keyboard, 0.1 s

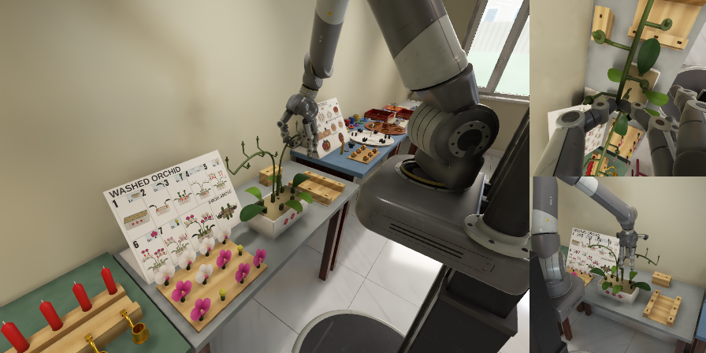R 105 331 900, -24 96 15, 85 28 -44, 0, tips 0 -14 175, 30 94 176, 0 10 178, -30 99 175. Base. Camera 642, 1 48 88, 100 -3 0

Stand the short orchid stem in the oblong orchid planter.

> d1 x1
